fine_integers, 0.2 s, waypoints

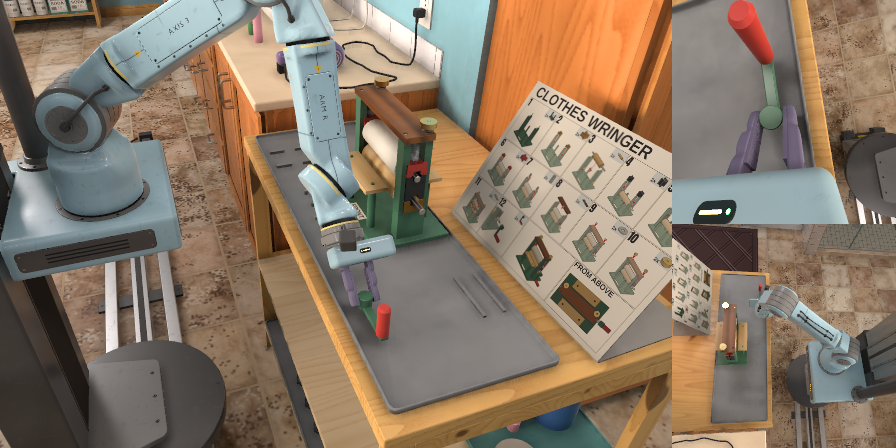R 427 -377 39, 1 -70 -71, -100 -1 0, 23. Base. Camera 176 -967 644, 28 76 -58, 94 -34 1
42686,-37657,3911,17723,-17624,7255,2312,0,0,0

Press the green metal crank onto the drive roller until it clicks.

43305,-37207,4915,18136,-18132,6693,1340,1,19,0
